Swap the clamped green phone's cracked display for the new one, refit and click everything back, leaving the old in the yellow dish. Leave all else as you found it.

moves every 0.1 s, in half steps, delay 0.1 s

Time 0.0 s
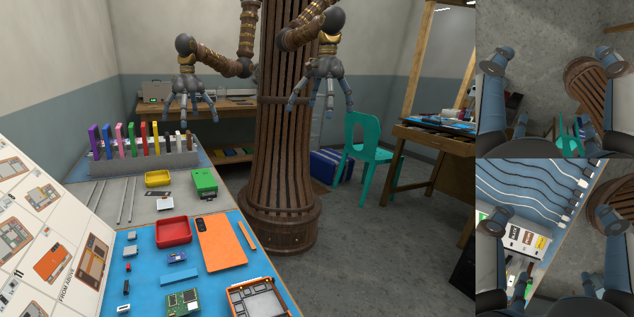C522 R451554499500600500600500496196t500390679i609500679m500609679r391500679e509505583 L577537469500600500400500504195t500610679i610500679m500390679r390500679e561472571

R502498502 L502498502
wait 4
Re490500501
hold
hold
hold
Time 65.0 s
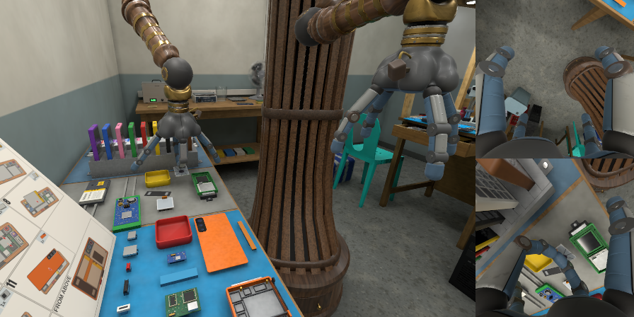C522 R452577425493599509539511408000t500492663i626500672m500508664r365500667e414437483 L578537360500600500400500503195t500610679i610500679m500390679r390500679e560472463

R441498500512494502500e497490480
R462498501510494503500e504508497
R484498502e506516503
R496498503502500502500
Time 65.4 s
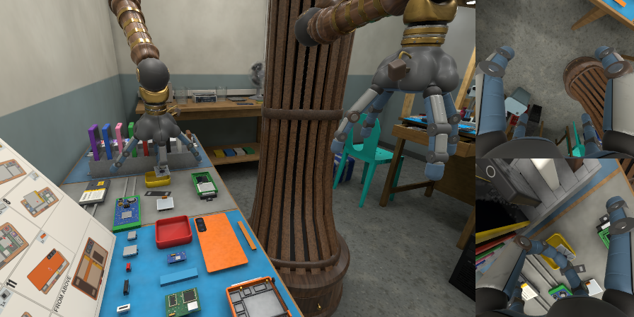C522 R438577425491598518543520412000t500492663i626500672m500508664r365500667e413434479 L578537360500600500400500503195t500610679i610500679m500390679r390500679e560472463

hold
R502498502
hold
hold
hold
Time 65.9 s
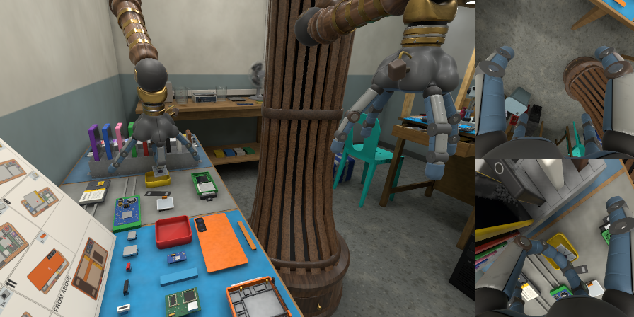C522 R438576425491598519543521412000t500492663i626500672m500508664r365500667e413435480 L578537360500600500400500503195t500610679i610500679m500390679r390500679e560472463

R501518504
R501536504
R500542502498500500500
R498534502
R502520502
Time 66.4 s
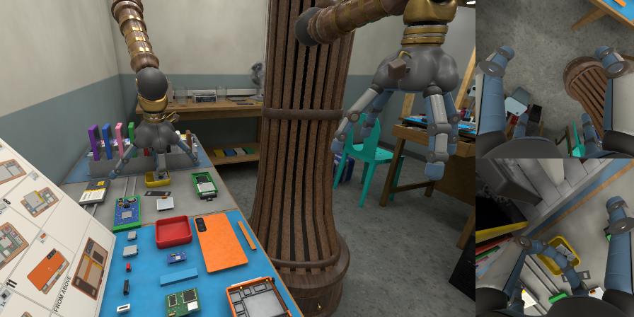C522 R437583425491598519543521412000t500492663i626500672m500508664r365500667e415439479 L578537360500600500400500503195t500610679i610500679m500390679r390500679e560472463

R502504502
hold
hold
Rt500503498i505500497m500496497r497500498
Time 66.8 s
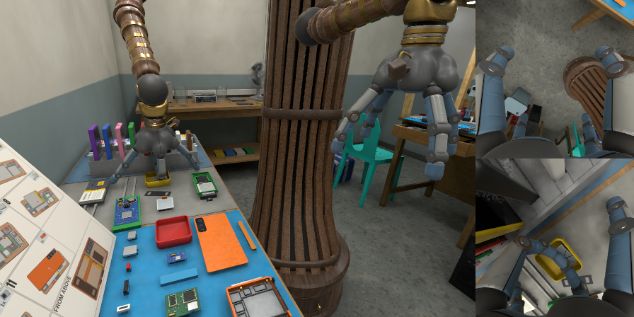C522 R437586425491598518543521412000t500492663i626500672m500508664r365500667e416441479 L578537360500600500400500503195t500610679i610500679m500390679r390500679e560472463

Rt500501499i512500492m500499499r494500495
Rt500497499i515500490m500502499r493500494
Rt500492499i513500490m500508499r495500496
Rt500493500i508500493r495500496
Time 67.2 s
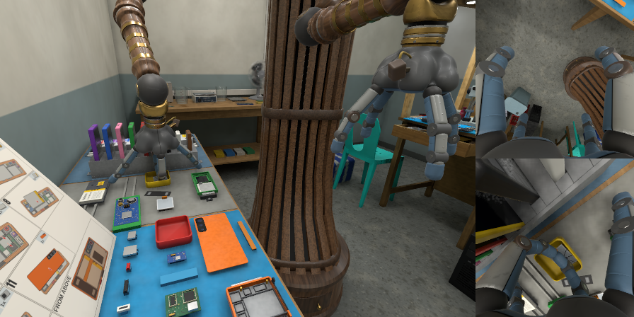C522 R437586425491598518543521412000t500491663i637500665m500509663r362500664e416441479 L578537360500600500400500503195t500610679i610500679m500390679r390500679e560472463

Ri505500496r495500496
Rr495500495
hold
Rr496500496
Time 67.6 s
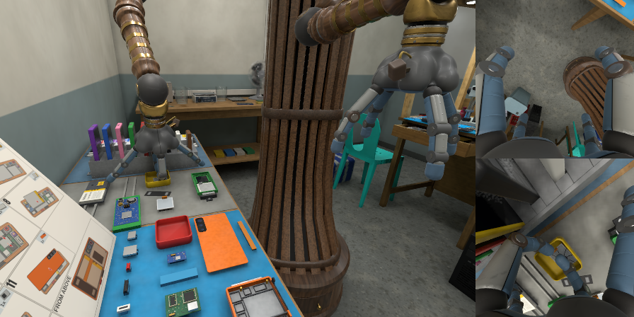C522 R437586425491598518543521412011t500485663i646500658m500515662r357500661e416441479 L578537360500600500400500503195t500610679i610500679m500390679r390500679e560472463

Rm500501501
Rm500502501r495500496
R502494502i500500499m500502502r495500496
R502488500
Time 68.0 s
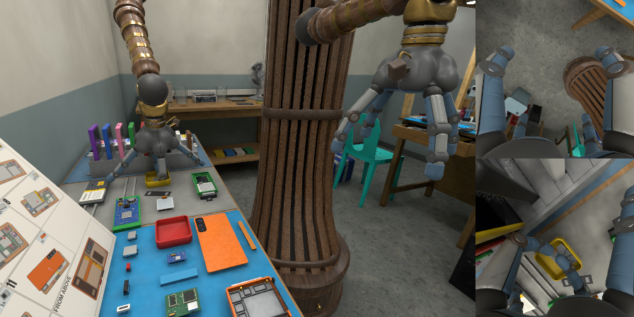C522 R437586425491598518543520412011t500485663i645500658m500515662r356500660e416441479 L578537360500600500400500503195t500610679i610500679m500390679r390500679e560472463

R505474495i501500499r499500499
R510464485498502498500m500499499r499500499
R520472457493508495500m500499499
R531486429491512491500
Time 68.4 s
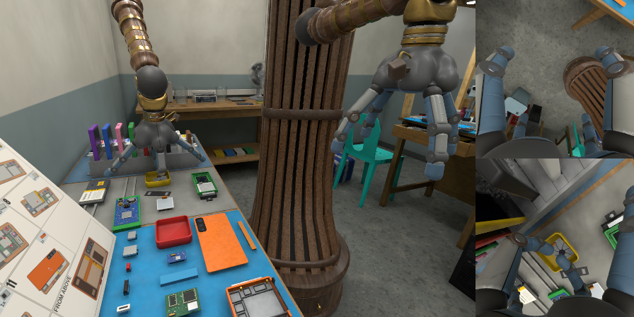C522 R438580422492598517542519411013t500484663i646500657m500516663r355500659e415439479 L578537360500600500400500503195t500610679i610500679m500390679r390500679e560472463

R539494414488514489500e513522464
R538498410487514492500e517524461
R537498414487514492500e520528467
R534498423489514491500e519528473
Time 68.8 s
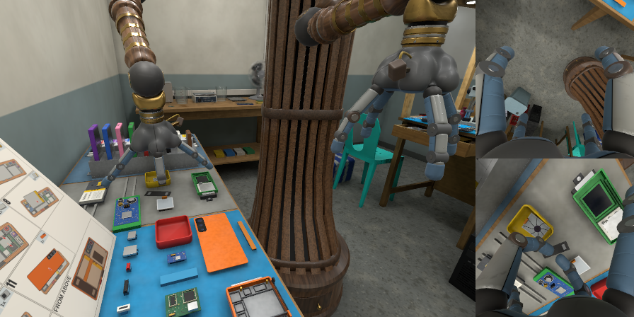C522 R446580403500600509533509406012t500484663i646500657m500516663r355500659e417442473 L578537360500600500400500503195t500610679i610500679m500390679r390500679e560472463

R525500444489512491500e514524484
R517500463489510493500
R508498483
hold
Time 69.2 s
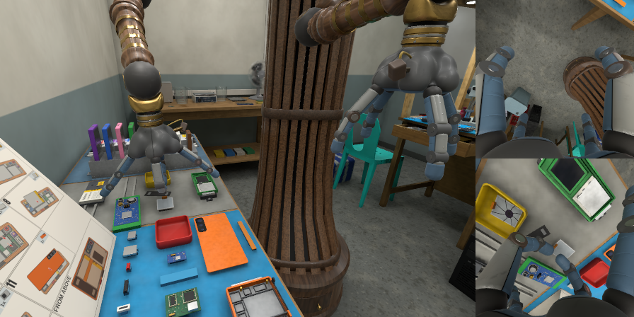C522 R451580391506600502525501403012t500484663i646500657m500516663r355500659e420447469 L578537360500600500400500503195t500610679i610500679m500390679r390500679e560472463

hold
hold
hold
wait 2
R502512502500500498500
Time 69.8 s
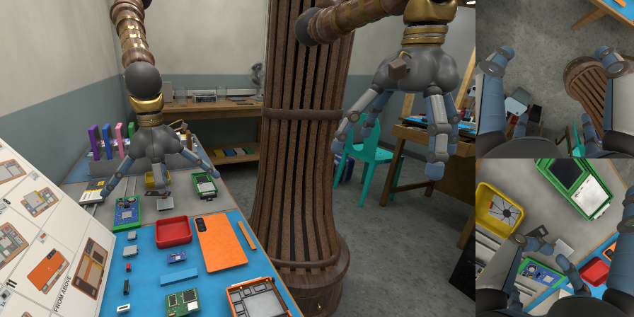C522 R451580391506600502525500403012t500484663i646500657m500516663r355500659e420447470 L578537360500600500400500503195t500610679i610500679m500390679r390500679e560472463

R500526502499502496500
R500532502
R500526502500500498500
R502514502
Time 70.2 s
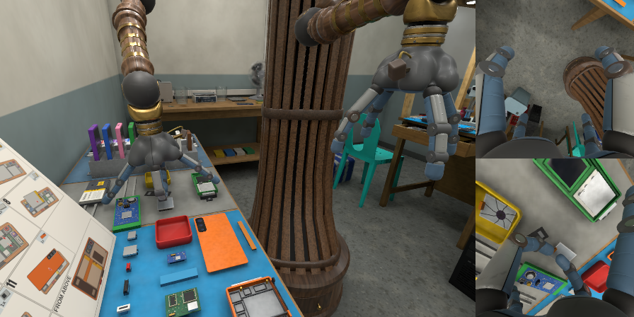C522 R451586391509600502525500403012t500484663i646500657m500516663r355500659e422451469 L578537360500600500400500503195t500610679i610500679m500390679r390500679e560472463

hold
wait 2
Rt500503500m500497500
Rt500505500m500495500
Rt500505500m500495500
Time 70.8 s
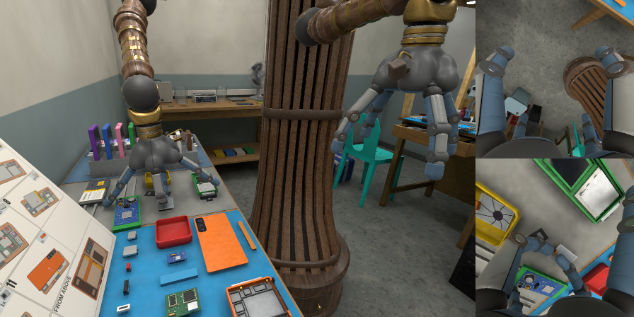C522 R451587391509600502525499403011t500485663i646500657m500515663r355500659e423452469 L578537360500600500400500503195t500610679i610500679m500390679r390500679e560472463

Rt500505500m500495500
Rt500505500m500495500
Rt500500499m500499499r499500499
Rt500502498i497500503m500496497r501500500
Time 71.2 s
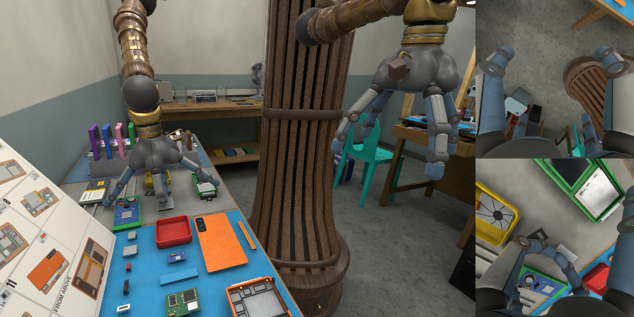C522 R451587391509600502525499403000t500491663i646500657m500510664r355500659e423452469 L578537360500600500400500503195t500610679i610500679m500390679r390500679e560472463

Ri493500506m500496496r504500503
Ri493500506m500496497r505500504
R502496502i493500506r503500503
R503492504i492500506r502500502
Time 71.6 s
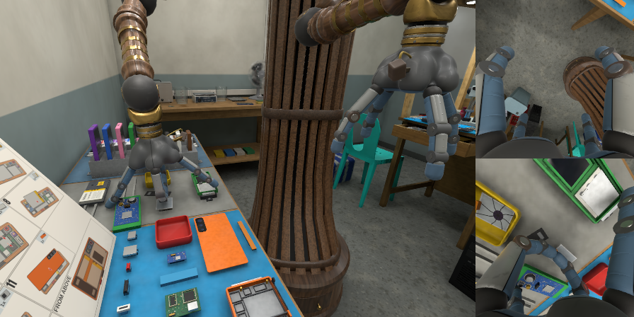C522 R451587391509600502525499403000t500491662i641500662m500509662r362500664e423452469 L578537360500600500400500503195t500610679i610500679m500390679r390500679e560472463

R503486504i494500504m500497498
R502480502i498500501
R505466505499498504500i498500501
R510454515497496510500i495500503
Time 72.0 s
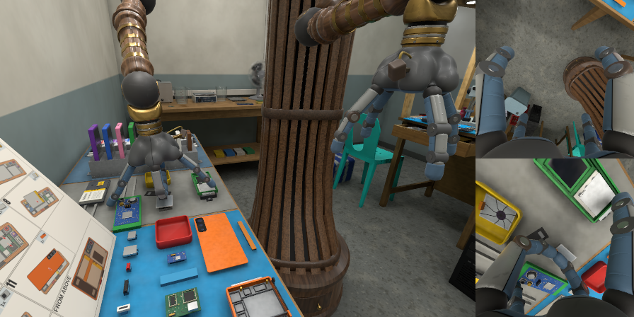C522 R451584391509600502525499403000t500491662i634500667m500509662r365500667e422451470 L578537360500600500400500503195t500610679i610500679m500390679r390500679e560472463

R530462544496494515500e483476523
R549480576495494519500i495500503
R559492593495492521500r499500499
R559498595495492519500i498500501
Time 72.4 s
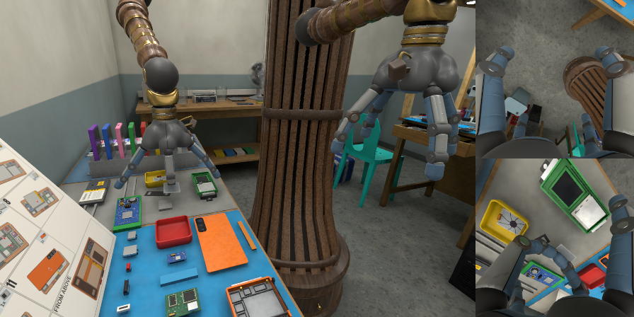C522 R456577400498600499529499404000t500491662i629500670m500509662r365500667e418446476 L578537360500600500400500503195t500610679i610500679m500390679r390500679e560472463

R557504589498496512500r499500499
R554508583i499500501
R541510565500500500500
R526512543
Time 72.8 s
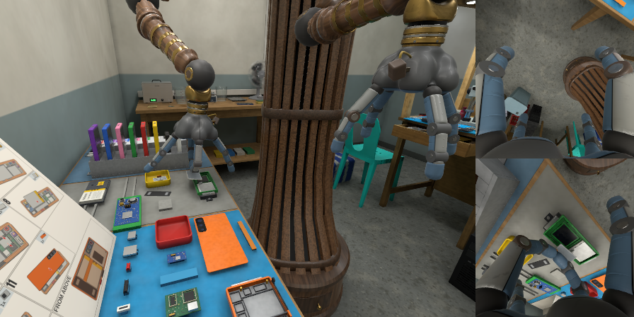C522 R468578419489599496532499405000t500491662i627500671m500509662r368500669e420450488 L578537360500600500400500503195t500610679i610500679m500390679r390500679e560472463

R513508522
R507502507502500500500i499500500
hold
R502498502
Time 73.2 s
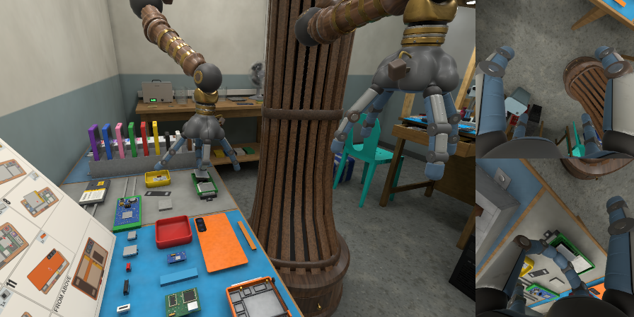C522 R471580425489599495532499405000t500491662i627500672m500509662r369500669e421452492 L578537360500600500400500502195t500610679i610500679m500390679r390500679e560472462

hold
hold
hold
R502504502
R505512503
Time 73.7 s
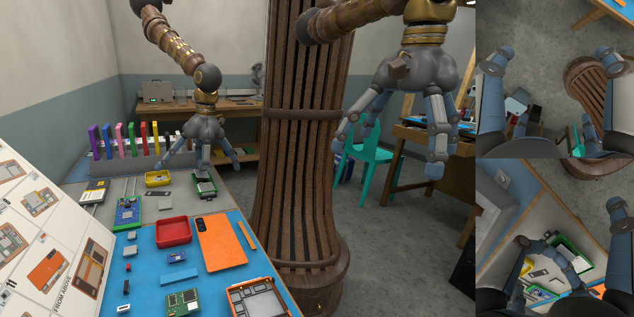C522 R471580425489599496532500405000t500491662i626500672m500509662r369500669e421452491 L578537360500600500400500503195t500610679i610500679m500390679r390500679e560472463

R505512503
R502508502
R500506502
R500506502
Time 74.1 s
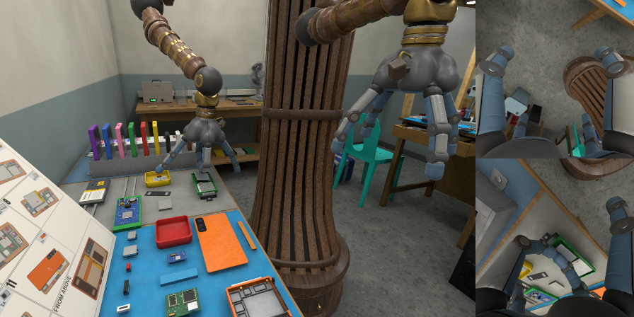C522 R472582425489599496532500405000t500491662i626500672m500509662r369500669e422453491 L578537360500600500400500503195t500610679i610500679m500390679r390500679e560472462

R500506500
R502504500
R502504500
hold
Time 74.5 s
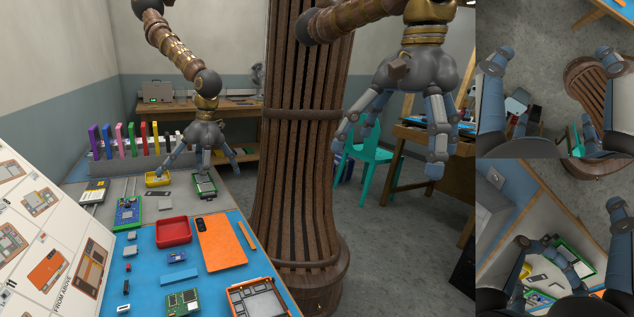C522 R471584425489599496532500405000t500491662i626500672m500509662r369500669e422454491 L578537360500600500400500503195t500610679i610500679m500390679r390500679e560472462

R500500502
hold
hold
R502500502
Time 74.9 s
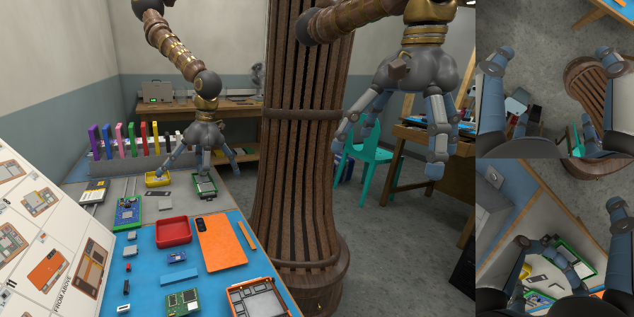C522 R471585425489599496532500405000t500491662i626500672m500509662r369500669e422454491 L578537360500600500400500503195t500610679i610500679m500390679r390500679e560472462

hold
hold
Rr497500498
Rt500501500m500499500r499500499
Rt500499500m500501500r499500500
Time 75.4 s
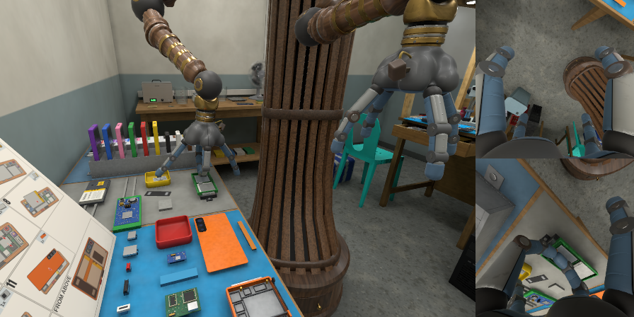C522 R471585425489599496532500405000t500491662i626500672m500509662r368500669e423454491 L578537360500600500400500503195t500610679i610500679m500390679r390500679e560472462

Rt500498500m500502500r501500501
Rt500497500m500503500
Rt500494500i510500494m500506500r494500496
Ri513500491r491500493
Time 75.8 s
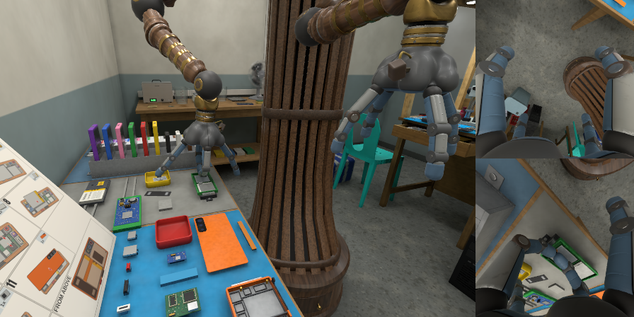C522 R471585425489599496532500405002t500489663i626500672m500511662r368500669e423454491 L578537360500600500400500503195t500610679i610500679m500390679r390500679e560472462

Ri515500489
Ri511500492
Ri507500495r495500496
Ri504500497r495500496
